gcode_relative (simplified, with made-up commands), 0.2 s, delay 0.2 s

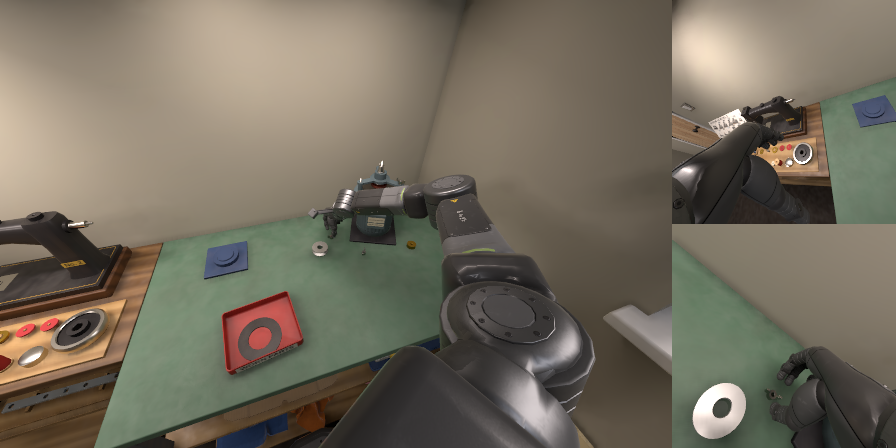R 547 -514 42, 0 0 -100, 91 -42 0, 33, tips 14 23 125, 24 71 125, 6 71 125, -10 41 66, -21 39 60. L 530 146 418, 0 0 -100, -100 0 0, 96, tips 15 12 123, 21 -106 124, 4 -106 125, -13 -107 122, -28 -104 102. Base. Head -44 40. Camera 58 -61 651, 54 -53 -65, -69 -72 1

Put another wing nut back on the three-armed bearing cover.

T1 G91 G1 X0.0 Y0.0 Z0.0 A0.0 B0.0 C0.0 S32.6
